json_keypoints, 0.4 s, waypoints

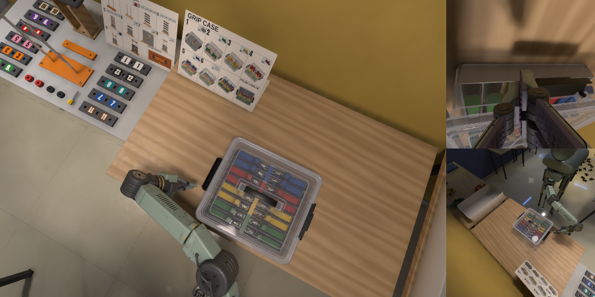R 693 414 125, 33 -51 -80, 94 25 23, 0. Base. Camera 669 253 1090, 22 11 -97, 46 -89 0
{"arm": {"points": [653.5, 474.6, 220.9, 683.1, 411.2, 122.9, 701.9, 416.1, 127.5]}, "base": [0.0, 0.0, 0.000]}

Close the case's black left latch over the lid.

{"arm": {"points": [653.1, 493.4, 152.9, 702.0, 419.2, 71.6, 719.6, 425.7, 78.8]}}
